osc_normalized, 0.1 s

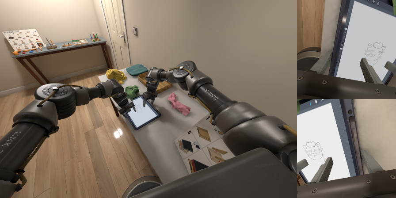R 657 -172 22, -6 20 -98, 31 -93 -21, 72. L 606 -13 22, 7 -20 -98, 31 -93 21, 73. Base. Camera 129 -22 634, 68 -19 -71, -28 -96 0

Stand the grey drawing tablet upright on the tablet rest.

[0.000, 0.000, 0.000, 0.000, 0.000, 0.000, -0.26, 0.000, 0.000, 0.000, 0.000, 0.000, 0.000, -0.28, 0.000, 0.000, 0.000]
